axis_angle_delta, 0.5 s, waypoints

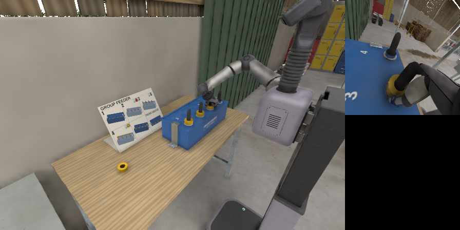R 484 -214 172, 29 -23 -93, -63 -78 0, 45, tips 12 8 104, 20 65 105, 5 66 105, -9 36 47. Base. Camera -36 749 713, 59 -63 -50, -74 -68 0

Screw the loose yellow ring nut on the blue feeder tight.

position: 0.0 0.2 0.0; rotation: 0.00 0.01 -1.00 60.2; gripper: 3.1; thumb: 0.2 2.3 -0.3; index: 0.0 -0.9 -0.1; middle: -0.1 -0.9 -0.2; ring: 0.0 0.0 0.0
base: 0.0 0.0 0.0
